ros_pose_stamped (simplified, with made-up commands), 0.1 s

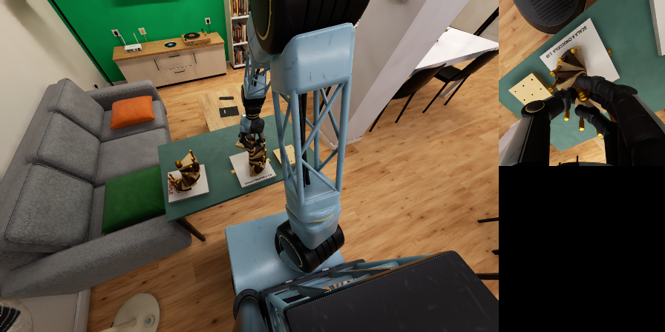R 578 20 978, -1 0 -100, 48 88 -1, 22, tips 0 -20 177, 30 -2 169, 0 25 177, -30 -2 169. Base. Camera 8 184 1639, 54 -14 -83, -25 -97 0
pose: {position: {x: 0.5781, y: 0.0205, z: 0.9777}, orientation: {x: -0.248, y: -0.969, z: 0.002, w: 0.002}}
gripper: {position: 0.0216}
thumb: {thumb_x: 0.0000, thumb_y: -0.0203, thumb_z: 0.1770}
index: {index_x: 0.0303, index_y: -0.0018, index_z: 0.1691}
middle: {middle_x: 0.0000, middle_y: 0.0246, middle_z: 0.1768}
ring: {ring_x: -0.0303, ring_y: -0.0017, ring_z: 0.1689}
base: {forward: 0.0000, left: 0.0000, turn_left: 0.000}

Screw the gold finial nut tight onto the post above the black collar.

pose: {position: {x: 0.5802, y: 0.0225, z: 0.9776}, orientation: {x: -0.447, y: -0.894, z: 0.002, w: 0.003}}
gripper: {position: 0.0071}
thumb: {thumb_x: 0.0000, thumb_y: 0.0014, thumb_z: 0.1673}
index: {index_x: 0.0303, index_y: -0.0018, index_z: 0.1693}
middle: {middle_x: 0.0000, middle_y: 0.0083, middle_z: 0.1719}
ring: {ring_x: -0.0303, ring_y: -0.0016, ring_z: 0.1688}
base: {forward: 0.0001, left: 0.0000, turn_left: 0.000}
